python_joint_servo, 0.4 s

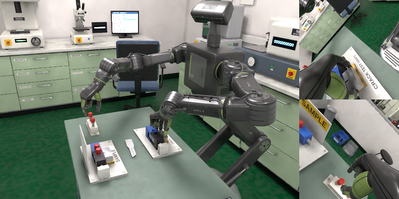R joints 80 10 -70 67 -128 72 -142, 635 13 106, 0 0 -100, 95 30 0, 21, tips 15 21 124, 15 72 125, 6 43 75, -10 40 66, -22 39 60. L joints 88 70 -98 121 109 -52 -53, 364 194 44, 9 0 -100, 4 100 0, 52, tips 15 -12 124, 24 -80 125, 7 -79 126, -10 -43 56, -22 -42 51. Torso joints 334. Base. Camera 729 1055 611, -31 -86 -40, -94 33 2
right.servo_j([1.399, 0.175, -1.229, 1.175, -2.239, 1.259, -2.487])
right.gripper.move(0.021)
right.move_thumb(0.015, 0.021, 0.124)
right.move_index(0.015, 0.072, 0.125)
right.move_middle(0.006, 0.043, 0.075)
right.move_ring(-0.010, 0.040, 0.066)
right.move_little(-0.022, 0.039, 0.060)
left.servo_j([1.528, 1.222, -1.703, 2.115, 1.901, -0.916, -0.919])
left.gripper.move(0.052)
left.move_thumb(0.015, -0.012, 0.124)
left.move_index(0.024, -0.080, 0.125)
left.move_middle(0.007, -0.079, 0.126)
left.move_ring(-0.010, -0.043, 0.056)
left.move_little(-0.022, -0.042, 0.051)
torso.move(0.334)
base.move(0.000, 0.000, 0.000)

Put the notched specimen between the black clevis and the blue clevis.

right.servo_j([1.362, 0.190, -1.247, 1.196, -2.263, 1.222, -2.466])
right.gripper.move(0.009)
right.move_thumb(0.015, 0.030, 0.124)
right.move_index(0.015, 0.065, 0.125)
right.move_ring(-0.010, 0.040, 0.067)
right.move_little(-0.021, 0.039, 0.060)
left.servo_j([1.528, 1.221, -1.700, 2.111, 1.905, -0.919, -0.921])
left.gripper.move(0.059)
left.move_thumb(0.015, -0.008, 0.124)
left.move_index(0.025, -0.084, 0.126)
left.move_middle(0.006, -0.083, 0.126)
left.move_ring(-0.010, -0.042, 0.056)
left.move_little(-0.021, -0.041, 0.052)
